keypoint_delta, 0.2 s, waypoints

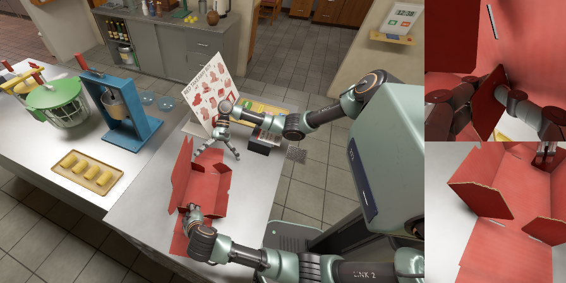R 16 742 521, -15 63 -76, -92 -36 -12, 126, tips 0 -102 125, 12 102 129, -12 102 129. L -100 765 288, -28 72 63, -42 50 -76, 0, tips 0 8 143, 12 -8 147, -12 -7 146. Base. Camera 796, -1 76 65, 100 1 0

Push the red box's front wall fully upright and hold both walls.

R494518505509466469495508509t500500500i500500500m500501500 L499504500503502500503502500t500499500i500510495m500508497 B500500500
